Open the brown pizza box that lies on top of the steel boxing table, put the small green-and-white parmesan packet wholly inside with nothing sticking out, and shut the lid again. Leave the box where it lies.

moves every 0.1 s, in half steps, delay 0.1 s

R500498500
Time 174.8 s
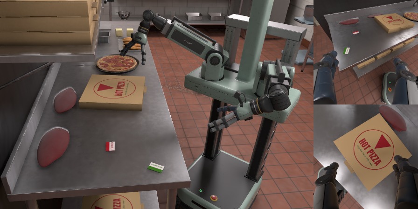C532 R472658622467589468418490556126t500425646i512574647m488574647e514615638 L565661481422554530538504592126t500575645i512426647m488426647e622632486

hold
hold
L501498498
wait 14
R501500498t500501500i500499500m500499500 L498500499t500499500i500501500m500501500
R499504498499496502500t500512500i500488500m500488500 L491506496499500498500t500488500i500512500m500512500
R497508497499492504500 L480514489497500495500i500512500m500512500
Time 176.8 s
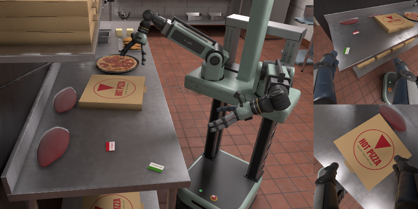C532 R472658622467589468418490556126t500426646i512573647m488573647e514615638 L565661481422554530538504592126t500574646i512427647m488427647e621632486

R494516498498484508500t500511499i500489499m500489499 L461526477496498491500t500489500i500511500m500511500
R492522498497476512500t500507499i500490499m500490499 L439540465493498486500t500493499i500511499m500511499
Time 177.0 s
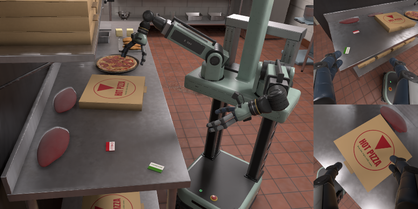C532 R471659622467588467417489554109t500436646i512562647m488562647e514615638 L563662480422556529538505592110t500564646i512437647m488437647e620632485

R488530499494468515500t500506500i500489500m500489500 L416550457491498481500t500494500i500511500m500511500
R488536499493462517500t500506500i500488500m500488500 L399558452487500478500t500494500i500511500m500511500
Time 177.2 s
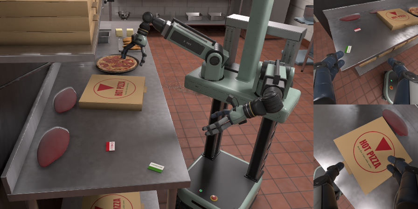C532 R471661622466587463413487548100t500440645i512557646m488557646e514617639 L558666477425560528538505592100t500560646i512443647m488443647e616633483

R488540499491458518500t500506500i500488499m500488499 L386560455486500474500t500494500i500512499m500512499
R491540502490458520500t500507500i500488495m500488495 L381560458486498474500t500493500i500512495m500512495
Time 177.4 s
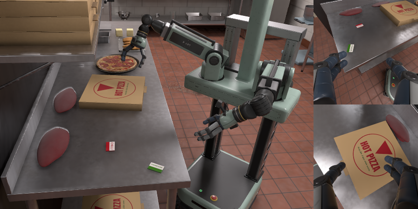C532 R469664621467584458409483538089t500444646i512550647m488550647e513621642 L549671473429566526539505592090t500557646i512449647m488449647e607634480

R495540503490458522500t500508500i500488489m500488489 L377558463487498472500t500492499i500512490m500512490
R501540504490458522500t500509500i500491489m500491489 L376560467487496472500t500491500i500510489m500510489
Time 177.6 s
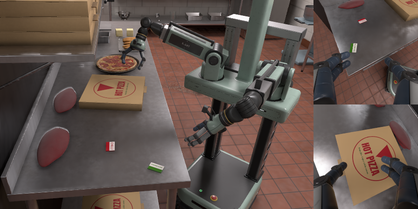C532 R469668621468581451406479527077t500447646i512542644m488542644e512625644 L539676470435572523539506592078t500553646i512458644m488458644e595635477

R507540504490458520500t500509496i500496493m500496493 L375562473487496472500t500491496i500504493m500504493
R513540506490458520500t500509492i500497494m500497494 L378566478487494472500t500491493i500503494m500503494
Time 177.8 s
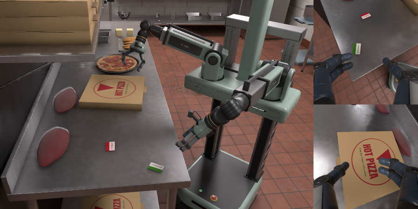C532 R469671622469577445405473516065t500453646i512535636m488535636e511629648 L528682467441578520539505592066t500548645i512465636m488465636e583636475

R519540505489458520500t500509489i500498497m500498497 L382574483487494472500t500491489
R523540506489458520500t500505493 L393582490489492472500t500495492
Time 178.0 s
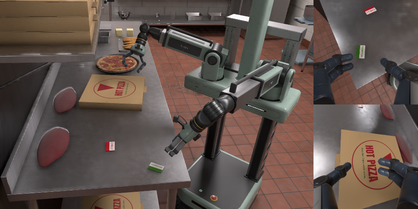C532 R470675622472574439405468505057t500459640i512534633m488534633e511633651 L518688465447583516538506592058t500541641i512466634m488466634e570638474

R530540506489458520500t500504494 L413588493491492479500t500496494
R533540507489458520500t500503496 L438588498494494484500t500497496
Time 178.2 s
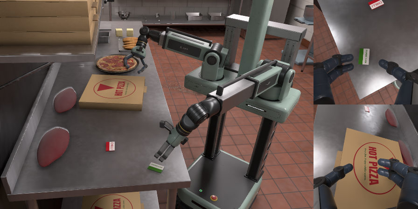C532 R472678622475570433408462495053t500463635i512533632m488533632e511638654 L509695464454588513536506593053t500537635i512467632m488467632e558642474

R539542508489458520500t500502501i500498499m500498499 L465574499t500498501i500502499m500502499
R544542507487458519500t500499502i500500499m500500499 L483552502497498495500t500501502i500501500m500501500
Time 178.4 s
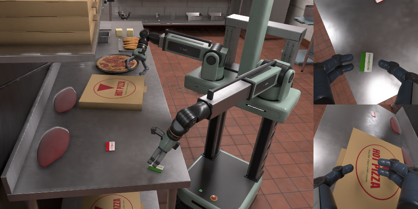C532 R475682623480567428411457485051t500465632i512533632m488533632e511642656 L504703464458590511535505593051t500535632i512467632m488467632e549647474

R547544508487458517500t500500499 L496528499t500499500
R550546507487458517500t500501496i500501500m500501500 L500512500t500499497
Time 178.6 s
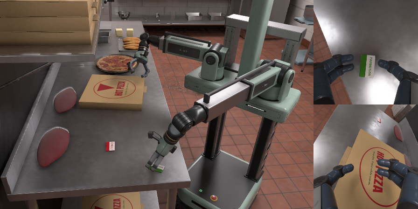C532 R479686623485563423416451476050t500465635i512532632m488532632e511647659 L503707464459591510535506594051t500536634i512468632m488468632e547651475

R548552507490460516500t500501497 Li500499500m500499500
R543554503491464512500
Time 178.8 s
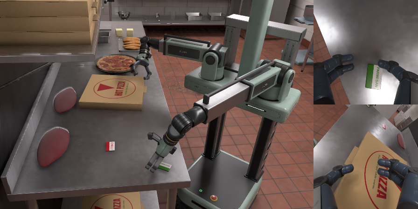C532 R483690624491559420422446468050t500466632i512533631m488533631e511651662 L503708464459591509535506594050t500534632i512468632m488468632e546652475

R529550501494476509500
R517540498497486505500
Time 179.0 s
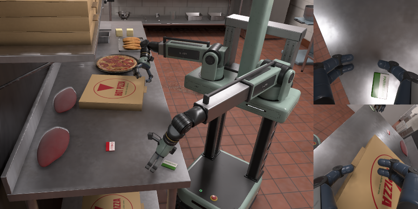C532 R487694624498557418428442462050t500466631i512533632m488533632e511656663 L503708464459591509535506594050t500534631i512467632m488467632e546652475

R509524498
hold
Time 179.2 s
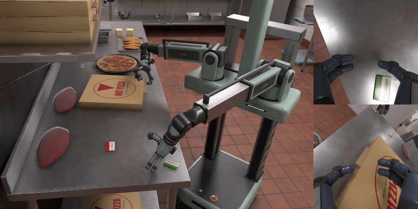C532 R488698624500555417430440460050t500466631i512533632m488533632e511660664 L503708464459591509535506594050t500534631i512467632m488467632e546652475

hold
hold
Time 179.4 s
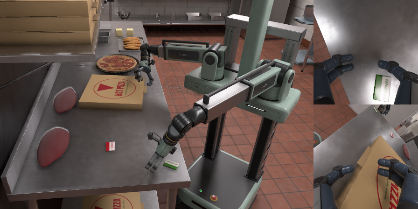C532 R488699624500556417431440460050t500466631i512533632m488533632e511661664 L503708464459591509535506594050t500534631i512467632m488467632e546652475

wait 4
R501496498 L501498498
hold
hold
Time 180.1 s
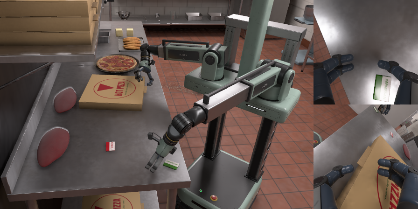C532 R488699624500556417431440460050t500466631i512533632m488533632e511661664 L503708464459591509535506594050t500534631i512467632m488467632e546652475

hold
R502498501 L508494502500502500500
L517488505501504502500
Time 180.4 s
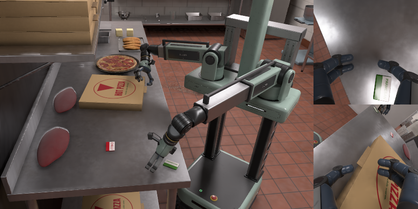C532 R488698624500556417431440460050t500466631i512533632m488533632e511661664 L503708464459591509535506594050t500534631i512467632m488467632e546652475

L531476506501510502500
L545466510501514502500
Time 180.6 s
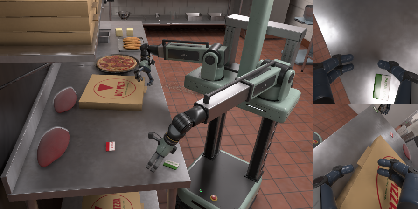C532 R488698624500556417431440460050t500466631i512533632m488533632e511661664 L504707464459591510536506593050t500534631i512467632m488467632e547652475

L564466515500520500500
L577476521501524498500
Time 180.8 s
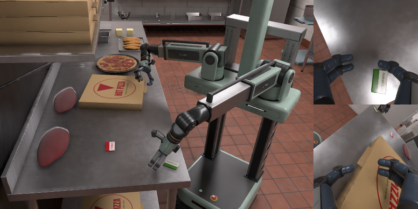C532 R488698624500556417431440460050t500466631i512533632m488533632e511661664 L507705465458590512539506592050t500534631i512467632m488467632e551650475

L575500522501526498500
L560522522501524498500
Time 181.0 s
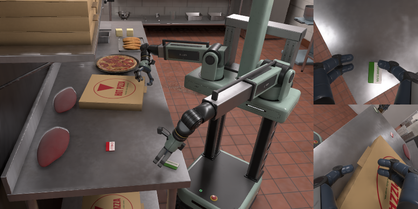C532 R488698624500556417431440460050t500466631i512533632m488533632e511661664 L513702467459590514545506589050t500534631i512467632m488467632e556648476

L537532516
L520530511500510500500
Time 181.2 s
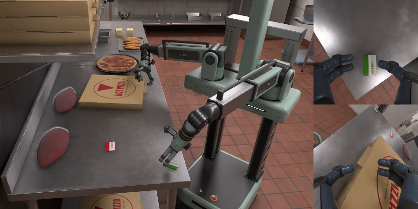C532 R488698624500556417431440460050t500466631i512533632m488533632e511661664 L519704469461590517551506586050t500534631i512467632m488467632e560649476

hold
hold
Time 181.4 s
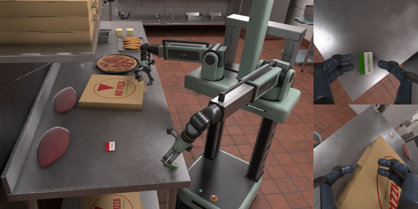C532 R488698624500556417431440460050t500466631i512533632m488533632e511661664 L521706470462591518554506584050t500534631i512467632m488467632e562651477

hold
L501500498
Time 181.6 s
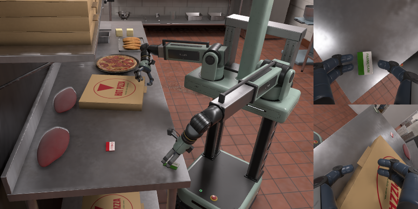C532 R488698624500556417431440460050t500466631i512533632m488533632e511661664 L521707470462590519555506583050t500534631i512467632m488467632e562652477

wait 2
L500500500
L498504499
L496508499
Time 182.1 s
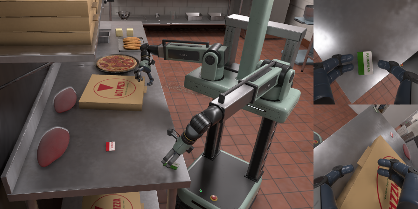C532 R488698624500556417431440460050t500466631i512533632m488533632e511661664 L521708470462591519555506583050t500534631i512467632m488467632e562652477

L497512497
L499512498
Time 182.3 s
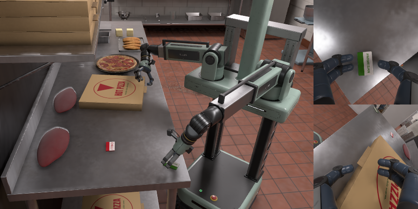C532 R488698624500556417431440460050t500466631i512533632m488533632e511661664 L521708470462591519555506583050t500534631i512467632m488467632e562653477

L501512498
L500512500
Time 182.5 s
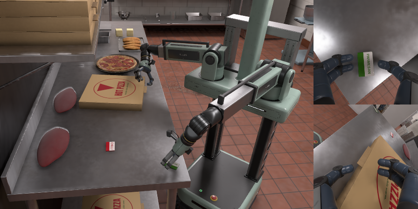C532 R488698624500556417431440460050t500466631i512533632m488533632e511661664 L521709470462591519555506583050t500534631i512467632m488467632e561654477

L500512500
L500512500
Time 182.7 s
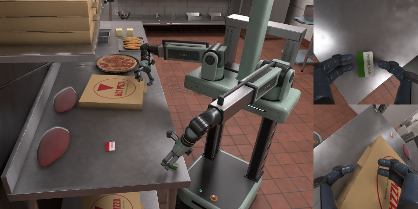C532 R488698624500556417431440460050t500466631i512533632m488533632e511661664 L521711470462591519555506583050t500534631i512467632m488467632e561654477

L502514499
L502514499
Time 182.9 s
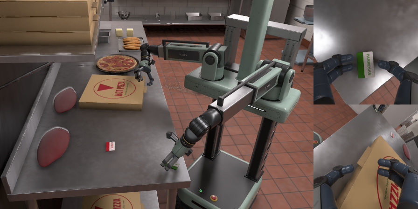C532 R488698624500556417431440460050t500466631i512533632m488533632e511661664 L521712470462591519555506583050t500534631i512467632m488467632e561655477

L502514499
L500498500
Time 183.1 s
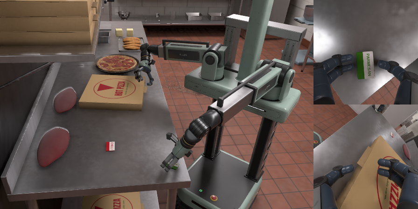C532 R488698624500556417431440460050t500466631i512533632m488533632e511661664 L521713470462590519555506583050t500534631i512467632m488467632e561656477

hold
hold
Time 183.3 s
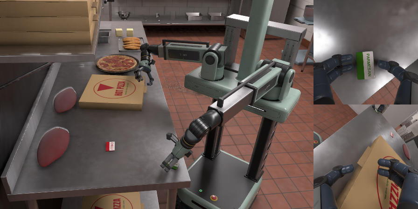C532 R488698624500556417431440460050t500466631i512533632m488533632e511661664 L521713470462590518555506583050t500534631i512467632m488467631e562657477

Lm500501501
hold
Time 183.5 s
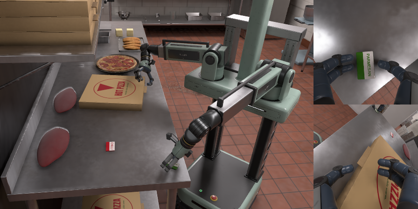C532 R488698624500556417431440460050t500466631i512533632m488533632e511661664 L521713470462591518555506583050t500534631i512467632m488467632e561656477

hold
R501504498 L502502499501500498500t500496498i500504498m500504499
R502512494 L502504499t500495499i500505499m500505499
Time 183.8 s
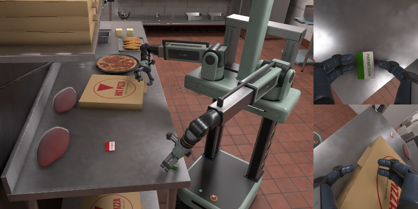C532 R488698624500556417431440460050t500466631i512533632m488533632e511661664 L521713470462591518555506583050t500534631i512467632m488467632e561656477

R500522485 Li500505499
R496528474 Li500505500m500506500
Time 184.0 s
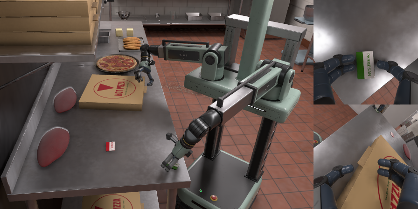C532 R488700624500556417431440460050t500466631i512533632m488533632e511662663 L521713470462591518555506583043t500531630i512470631m488470631e561656477

R492524461 Lt500492500i500505500m500505500
R489514449 L500502500t500494500i500505500m500505500
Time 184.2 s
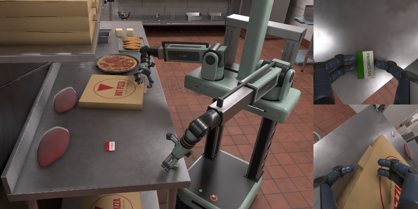C532 R488702621500556417431440460050t500466631i512533632m488533632e511664662 L521713470462591518555506583040t500530630i512473631m488472631e561656477

R488504445 Li500505500m500505500
R489498447 Lt500503499i500505500m500501500
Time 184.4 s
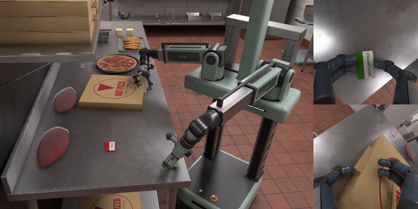C532 R487704617500556417431440460050t500466631i512533632m488533632e510665659 L521713470463591518555506583033t500525630i512476631m488474631e561656477

R490496458 Li500505500
R492496469500500500500 Li500505500
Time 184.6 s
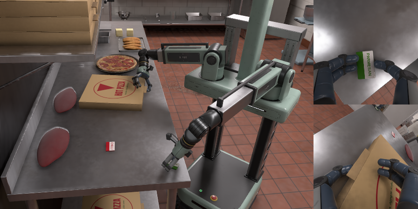C532 R486704613500556417431440460050t500466631i512533632m488533632e509665656 L521713470463591518555506583033t500527630i512478631m488474630e561656477

R495488480 Li500505500
R498478491 Li500505500
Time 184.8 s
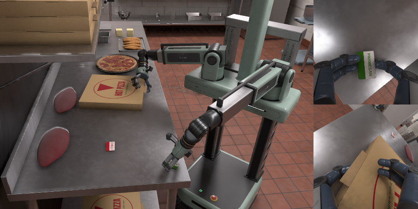C532 R485703610500556417431440460050t500466631i512533632m488533632e508665653 L521713470463591518555506583033t500528629i512481631m488475630e561657477

R499456498 Li500505500
R498434501500502500500 Li500505500
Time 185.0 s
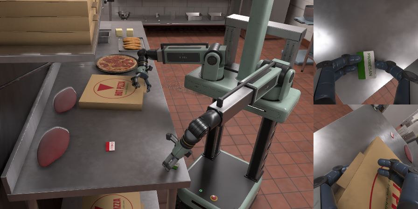C532 R485701610500556417431440460050t500466631i512533632m488533632e508664652 L521713470463591518555506583032t500528629i512484631m488475630e561657477

R489408503501506502500 Li500505500
R480390505503512505500 Li500505500
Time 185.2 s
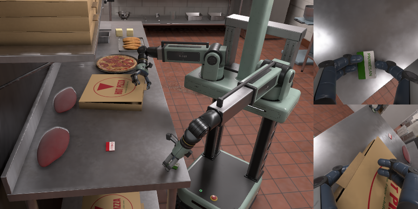C532 R484696610500556417430440460050t500466631i512533632m488533632e508660652 L521713470463591518555506583030t500528629i512487631m488475630e561657477

R468378504504516507500 Li500505500m500500501
R460374504504518507500t500501499 Li500505500
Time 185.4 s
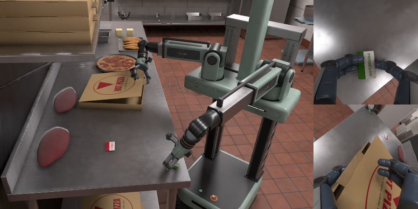C532 R482686610496557418430440462050t500466631i512533632m488533632e509653652 L521713470463591518555506583029t500528629i512490631m488475630e561657477

R449374505506520510500 Li500505500
R443376505507522512500 Lt500495500i500501499m500501500
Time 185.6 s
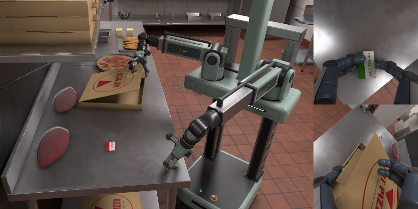C532 R479676611490558419429439464050t500466631i512533632m488533632e509645652 L521713470463591518555506583027t500528629i512493631m488475630e561657477

R434378505509524513500 Lt500492499i500501499m500503500
R431382504511526513500 Lt500492498i500501498m500504499
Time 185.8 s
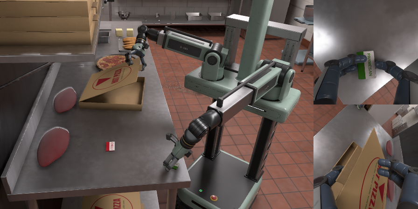C532 R474666612483560422429437467050t500466630i512533632m488533632e508636652 L521713470463591518555506583025t500526629i512494630m488475630e561657477

R422386504510528515500 Li500501499
R418392503512530516500t500501500 Lt500495498i500502499m500505499
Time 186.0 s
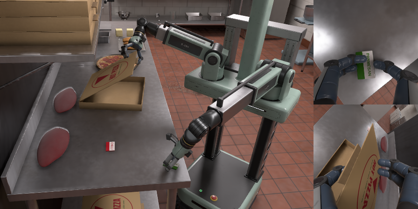C532 R467656612475562426429436470050t500466630i512533632m488533632e506627651 L521713470463591518555506583023t500524630i512494629m488474630e561657477

R413396502512532516500
R406402502514534516500t500500501 L501500498
